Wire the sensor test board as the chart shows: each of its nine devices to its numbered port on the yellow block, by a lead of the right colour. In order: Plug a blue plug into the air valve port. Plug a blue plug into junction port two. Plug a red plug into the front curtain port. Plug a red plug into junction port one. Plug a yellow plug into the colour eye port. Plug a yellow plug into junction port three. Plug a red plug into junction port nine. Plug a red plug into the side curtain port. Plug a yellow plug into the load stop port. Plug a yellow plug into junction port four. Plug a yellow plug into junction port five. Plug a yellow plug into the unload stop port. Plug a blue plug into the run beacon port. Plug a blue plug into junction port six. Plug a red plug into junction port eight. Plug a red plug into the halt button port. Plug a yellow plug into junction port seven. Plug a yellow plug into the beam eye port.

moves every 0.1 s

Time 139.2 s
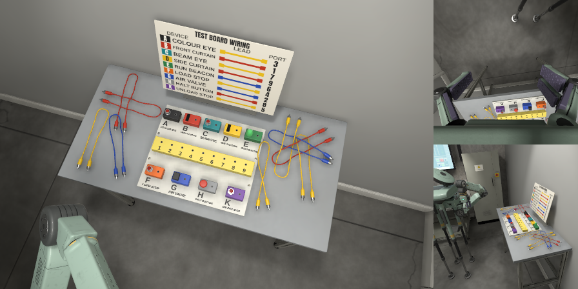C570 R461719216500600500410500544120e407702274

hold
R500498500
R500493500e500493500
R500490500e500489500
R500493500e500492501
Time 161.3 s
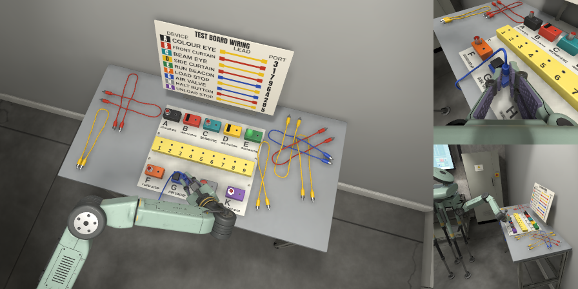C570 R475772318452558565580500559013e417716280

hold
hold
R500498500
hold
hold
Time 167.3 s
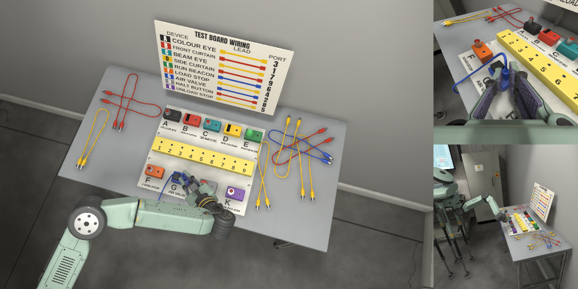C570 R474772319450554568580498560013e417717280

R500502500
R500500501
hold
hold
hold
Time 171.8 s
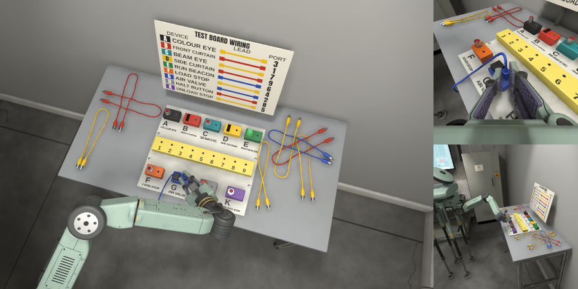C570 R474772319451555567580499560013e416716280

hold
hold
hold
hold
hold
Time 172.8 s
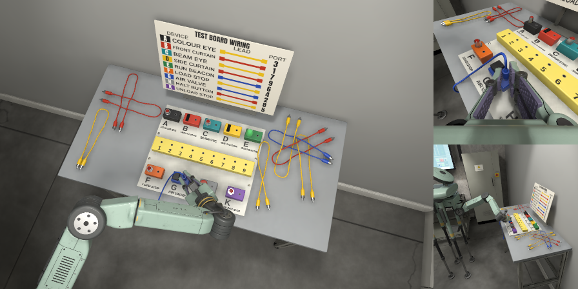C570 R474772319451555567580499560013e416716280

hold
hold
hold
hold
hold
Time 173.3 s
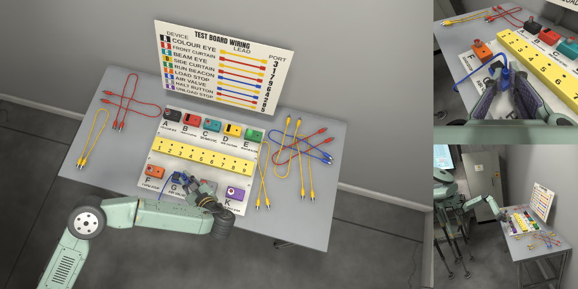C570 R474772319451555567580499560013e416716280

hold
hold
hold
hold
hold
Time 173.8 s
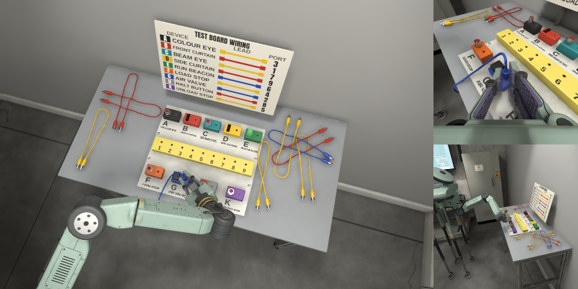C570 R474772319451555567580499560013e416716280

hold
hold
hold
hold
hold
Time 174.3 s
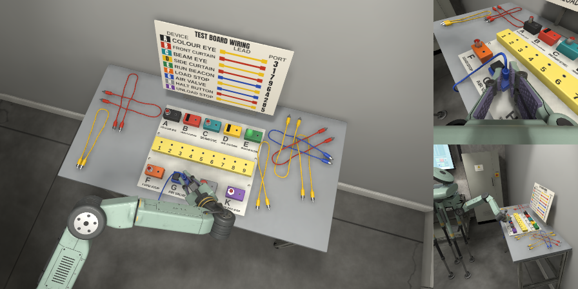C570 R474772319451555567580499560013e416716280

hold
hold
hold
hold
hold
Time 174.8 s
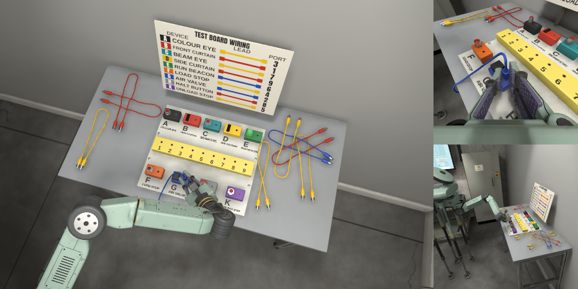C570 R474772319451555567580499560013e416716280

hold
hold
hold
hold
hold
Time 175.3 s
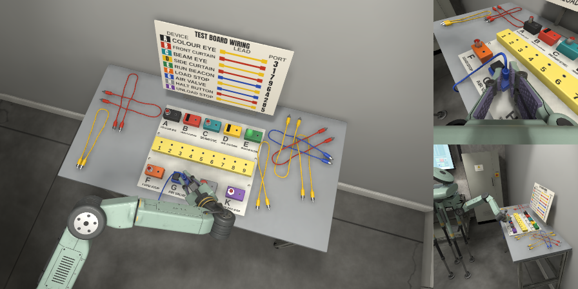C570 R474772319451555567580499560013e416716280

hold
hold
hold
hold
hold
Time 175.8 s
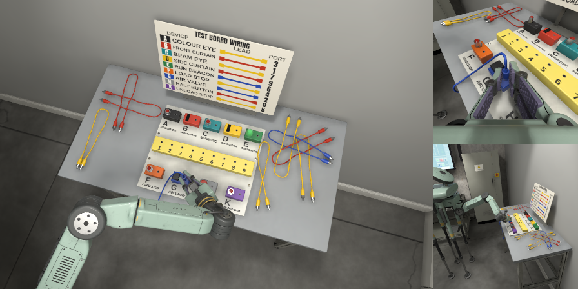C570 R474772319451555567580499560013e416716280

hold
hold
hold
hold
R501500500500500500510
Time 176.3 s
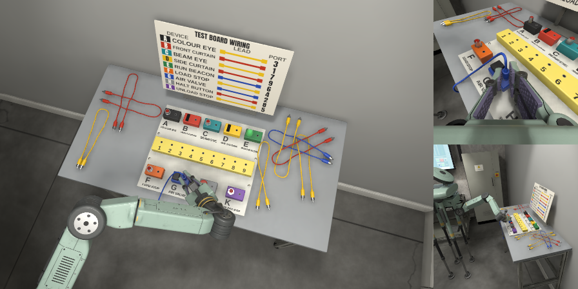C570 R474772319451555567580499560013e416716280

R501500500500500500506
hold
hold
R500498498
R503491493
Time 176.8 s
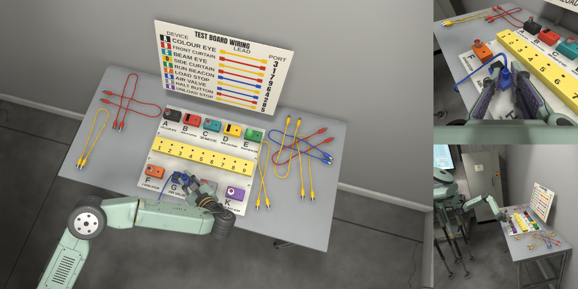C570 R474771319451555567580499560019e417716280

R502485485500501499500
R495482474500504499500
R485485465500508498515
R477493457499512497500
R472503452498514497500
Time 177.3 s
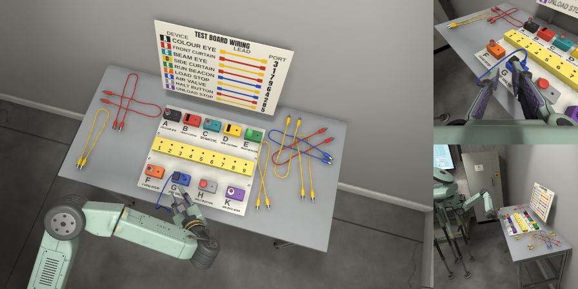C570 R467765300464557574588495547029e408707280

R472511450498514498500
R472520451498513500500
R475532459498511502500
R477543466498509503500
R482551479498505503500
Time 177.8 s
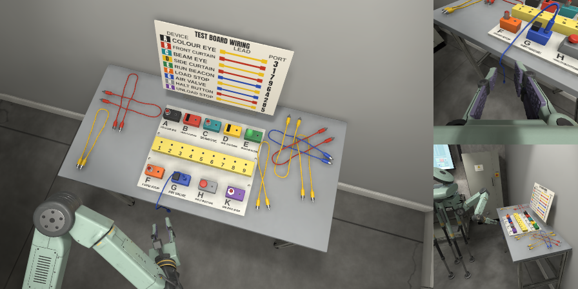C570 R453781278481558579597497526034e401706282

R485557489498503503500
R489559494
R493559497
R496558501
R498555503
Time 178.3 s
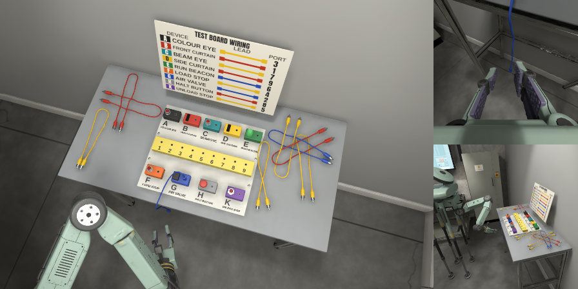C570 R449814277480558579597500524034e412726286

R500543503
R501535502
R501527502
R501519502
R501509501
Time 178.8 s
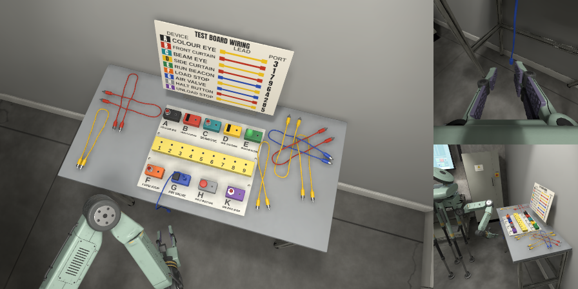C570 R449830278480559579597500524034e416739287

hold
hold
R500505506500501500494
R499513512500502500500
R499520518501504499500
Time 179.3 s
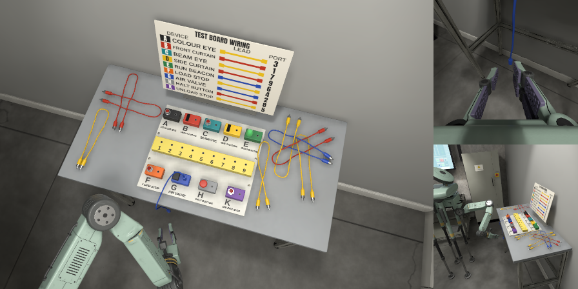C570 R449833282482558579597499522028e415740287

R500525523502506498500
R500525523501506498500e491513504
R500523521501505499500e485518507
R499517516501504499500e486516506
R499512512
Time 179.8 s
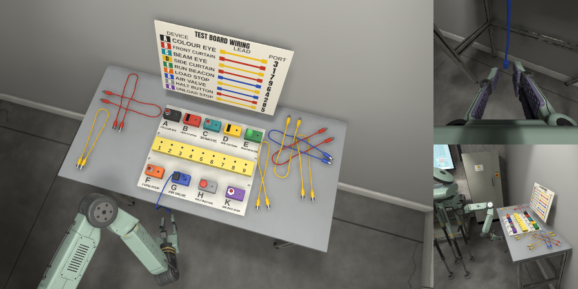C570 R449845293491557582599497514028e410748290

R500507507
hold
hold
hold
R499502508
R498504516499500499500
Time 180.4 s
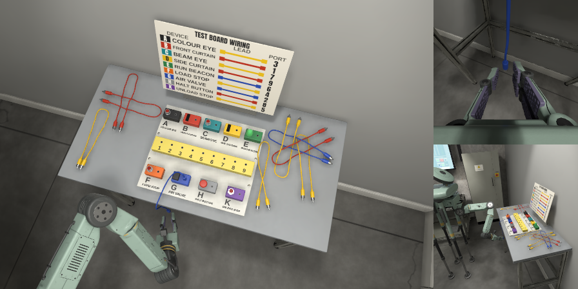C570 R449847295491557582599496513028e409749290

R497504517
R497502514499500500500
R499501508
Re484511504
Re485512504
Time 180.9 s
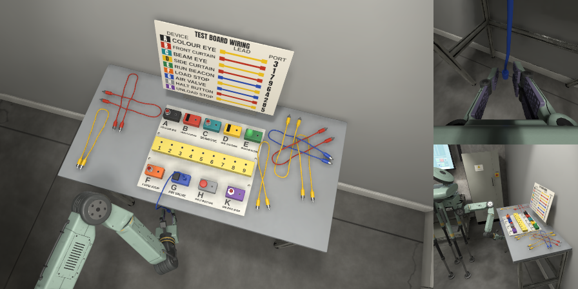C570 R448848301491558581599496513028e404748292

R499500500500500499492e491508504
R500500500
hold
hold
R500500500500500500488
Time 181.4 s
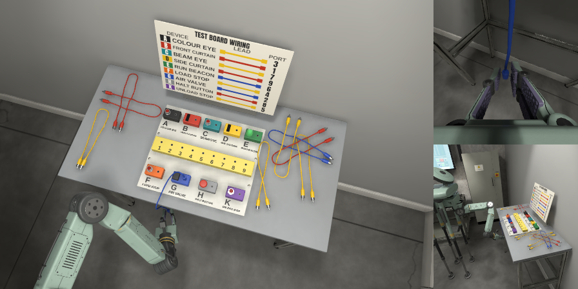C570 R448848301492558581599495513020e402750292

hold
hold
hold
hold
R500500500500500501495
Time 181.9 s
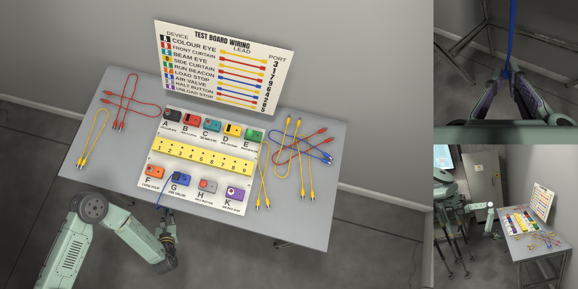C570 R448848301492558581599495513013e402750292

hold
R500500500500500500500
hold
hold
R501492492
R502483485
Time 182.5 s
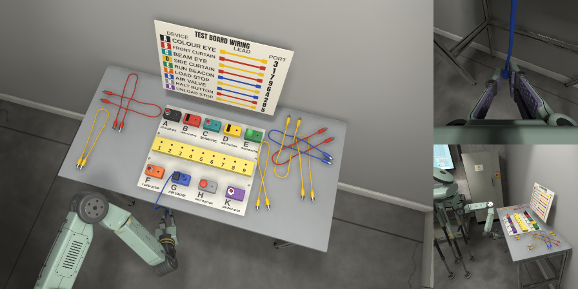C570 R448846299492558581599496513013e402750292

R502476481
R503469477500500500500
R504460476500501500500
R504452476500502501500
R505445479500503501500e501465495
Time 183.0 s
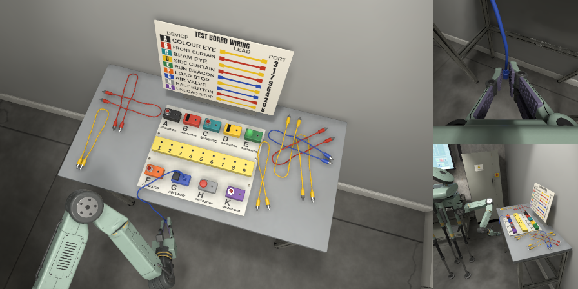C570 R450824286494559581599496510013e403740292

R506443484500503501500
R506441486500503501500
R505440487500503501500
R506440487501504501500
R506439487501505501500
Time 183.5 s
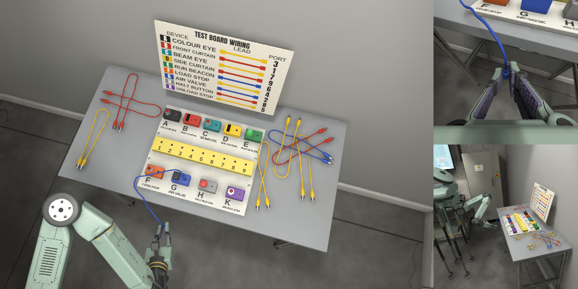C570 R453792278500559581600497503013e398719288

R506439487500505501500
R507440491500505501500
R511443502501505500500
R516445515501505500500
R520454531500505501500e475498501
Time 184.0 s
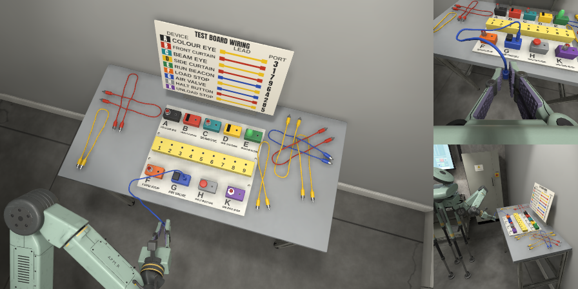C570 R459760279507559580600498493013e386703283

R522463544500506501500e476510507
R520471552501506500500e477508505
R517475555502506500500e480514508
R510482557502506500500e478523511
R501490560501506500500e473521508
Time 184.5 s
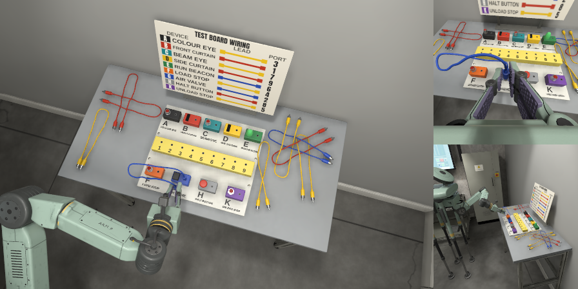C570 R468747308514559579598500482013e375710287

R493496563501505500500
R488500561501505499500
R485503562501505500500
R485506560501504500500
R486513553501503500500
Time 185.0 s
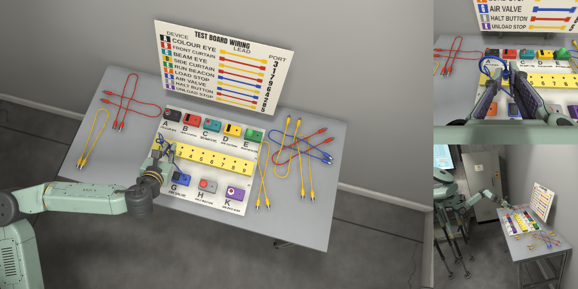C570 R462748341520559578597500475013e360719289

R488521544501503500500
R493527529
R496530515501501500500
R498527506
R499522502
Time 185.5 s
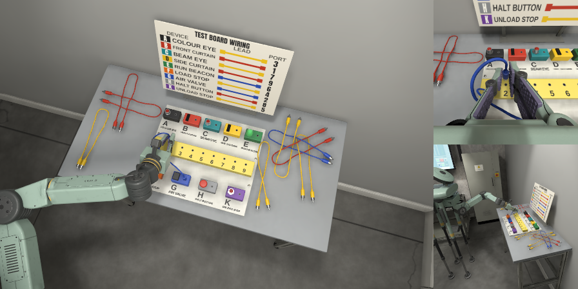C570 R459762351522558578596501472013e356728290

R500513500
R500505500
hold
hold
R500504499500500499500
R499508498
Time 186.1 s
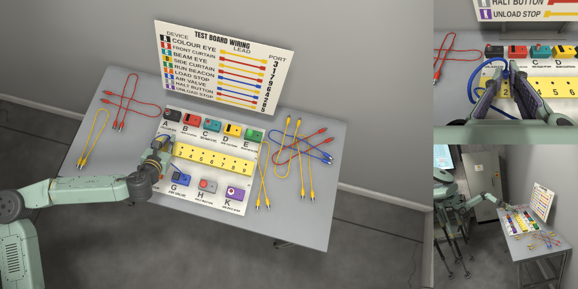C570 R459765351523558578596500472013e356730291

R499509499
R500508499
R501507499
R500506500
R500505500
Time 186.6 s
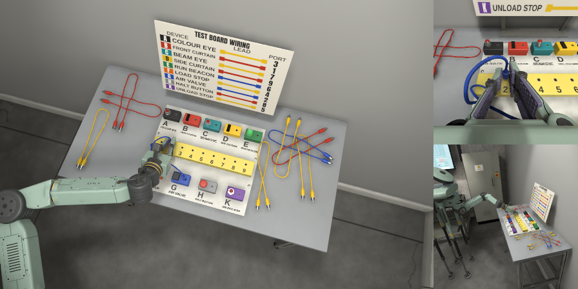C570 R459769351523558579596500472013e355733291

hold
hold
R499499501500500500500
R499496501500500499500
hold
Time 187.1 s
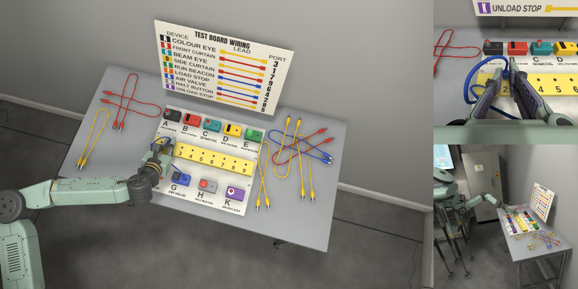C570 R459768351524557578596499472013e355733291

R499499500
R500503499
R501505500
R500505500
hold
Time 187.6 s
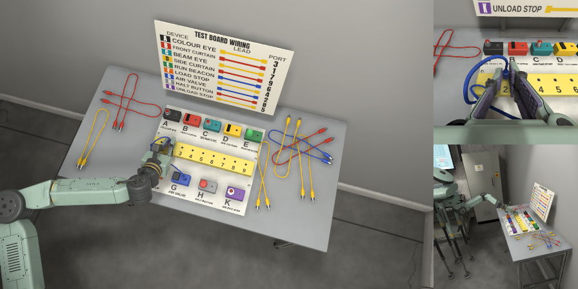C570 R459769351524557579596499472013e355733291

hold
hold
R500506500500500500500e501500500
R500509500e500501500
R500512500
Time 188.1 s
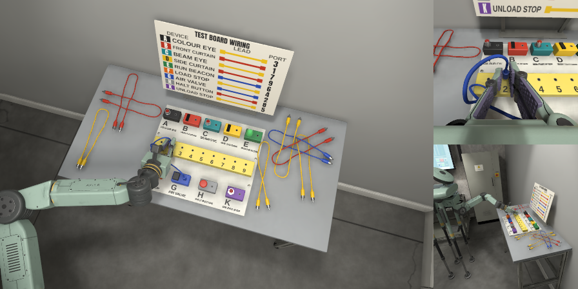C570 R459769350524555580596499472013e354733291

R499514501499500501500
R499513501
hold
R499505501
R499502501
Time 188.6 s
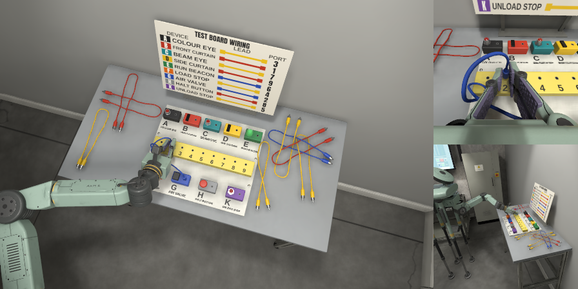C570 R459771350524555580596499471012e354734291

R499500501
R499499501
R499498501
hold
hold
R499498501501500500510
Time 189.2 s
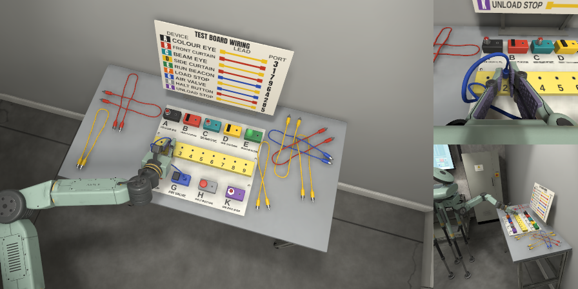C570 R459771350524557579596499472012e354734291

R499498501501500500507
hold
R500500500
R499498496
R497492488
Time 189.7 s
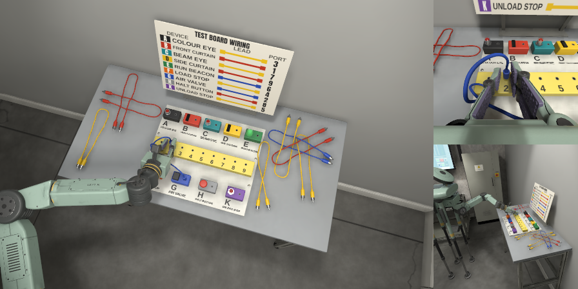C570 R458770350524556579596499471019e354733291

R495483482
R494473478
R494467479
R496465485e497478493
R497470491
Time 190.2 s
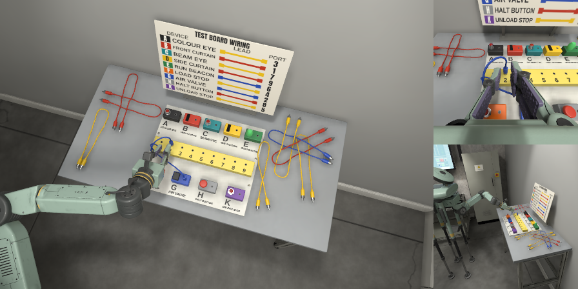C570 R455755340524556579596499471019e350724288

R498477496
R499485498
R500493499
hold
hold
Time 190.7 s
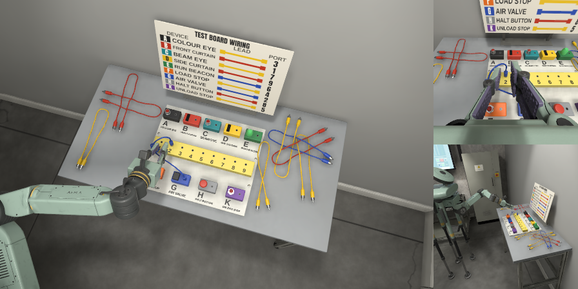C570 R455748338524556579596499471019e350721287

hold
B501502500
B506506500
B513513500
B519521500
B524527500
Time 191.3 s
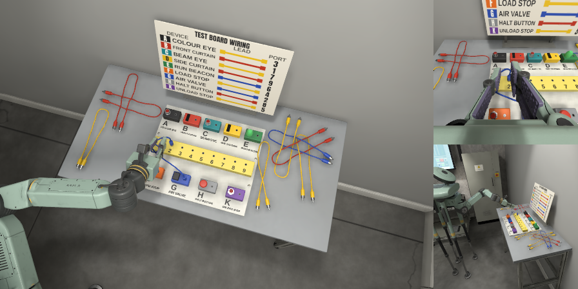C570 R453748345524556579596499472019e348721293

B529532501
B532535501
R500501501 B534538500
B535539500
B536540500
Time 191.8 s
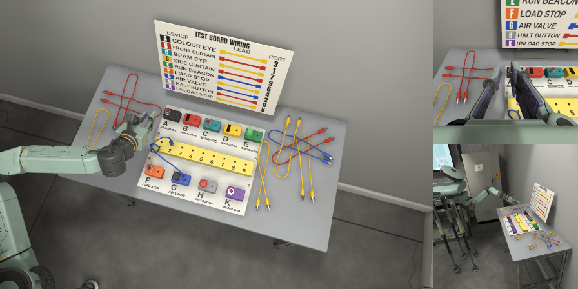C570 R442748370524556579596499472019e338721318

B535538500
B532535501
B528530501
B524526500
B518520500
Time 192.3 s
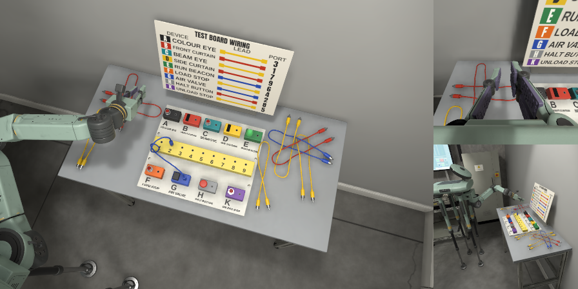C570 R433748392524556579596499472019e328721341

B511513500
B505506500
hold
hold
R493507496491501500505
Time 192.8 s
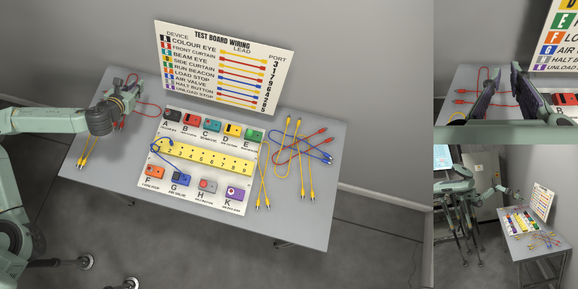C570 R431748397524556579596499472019e326721345

R486515493481503501500
R482519491472505501500
R482520489466505501500
R483519488462506502500
R484517489462506502500
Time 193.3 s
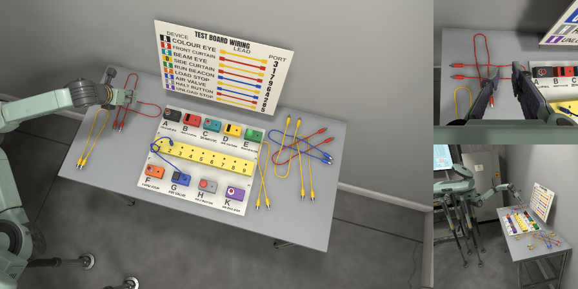C570 R422757392527589537594485468024e322728346

R485516489461505503500
R485515488461505504500
R484517487461506505500e527508510
R483518487462506506500e529499508
R482518487465505506500e527496506
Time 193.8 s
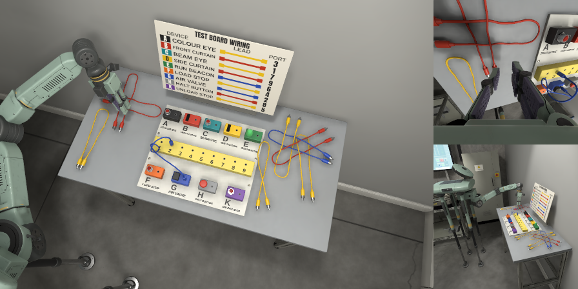C570 R413767386520592465592471475024e334733351

R481518486468505506500e525499505
R484517488478503504500e513499502
R489513491491501502500e499498500
R493507495e495498499
Re498497499
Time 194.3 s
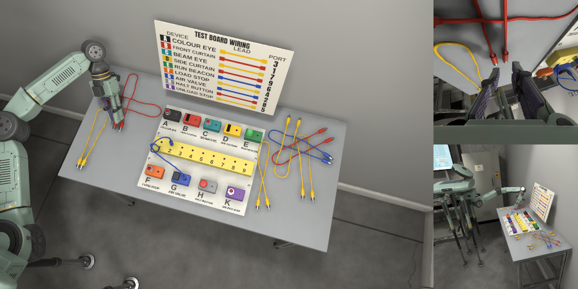C570 R406774380512576436593469481024e339732351

hold
hold
R501501491502500500500
R502503482504500500500
R502507479
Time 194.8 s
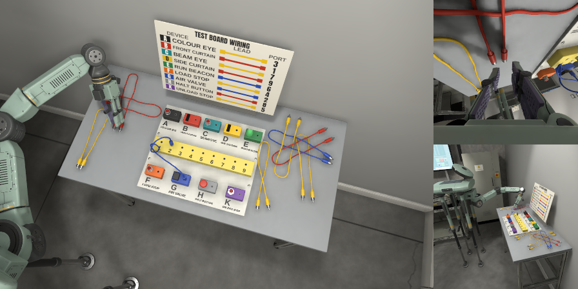C570 R406775376512578439593470479024e335730350

R503510480
R504514488
R505515497
R504512501
R503507502
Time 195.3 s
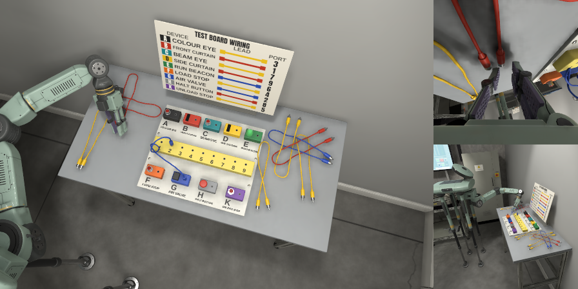C570 R408782371512578439593470479024e332733350

R501503503
R501501502
R505500501
R511500500
R513500501
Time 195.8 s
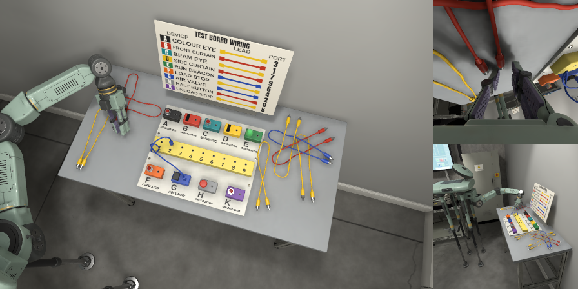C570 R411782372512578439593469479024e334733351

R512500502
R508495500
R502489499
R495483505
R491481513
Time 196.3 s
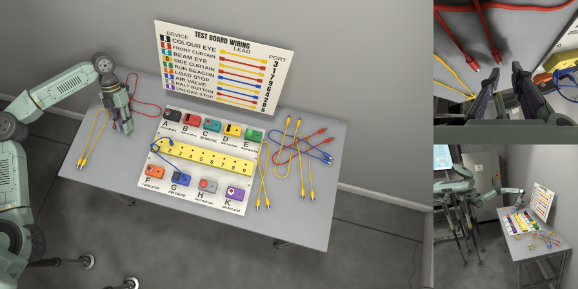C570 R414778373512579439593470479024e338732351

R491487517
R492496516
R494500509
R498501503
hold
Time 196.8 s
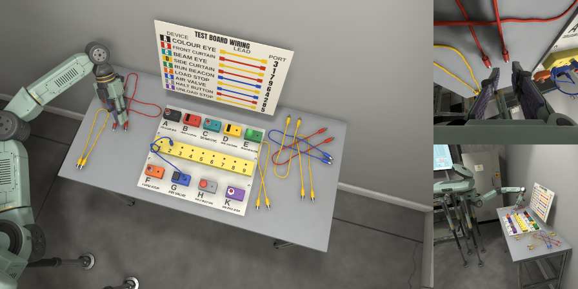C570 R410774379512578439593469480024e340731351

hold
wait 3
R499500501
hold
hold
hold
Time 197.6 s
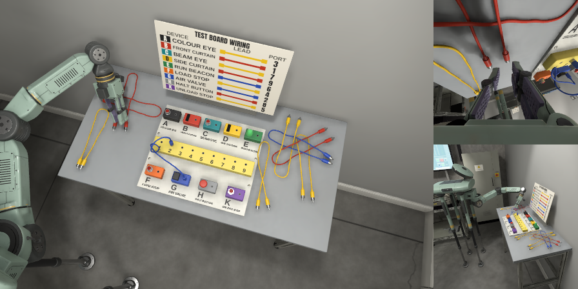C570 R410775379512578439593470479024e340731351

R502505501501494500500
R504511501501489500500
R505515501501489499500
R505515501501491499500
R504513501501494500500
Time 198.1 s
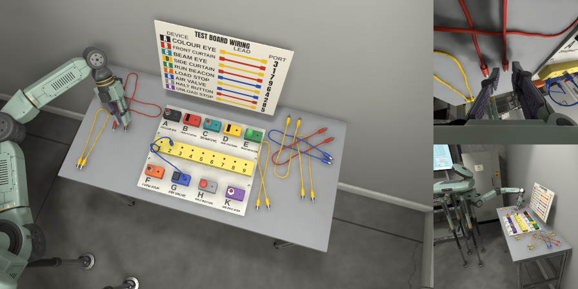C570 R412780380522579443595469493024e335733351

R503510501500498500500
R502506501
hold
R501502500501500500496
hold
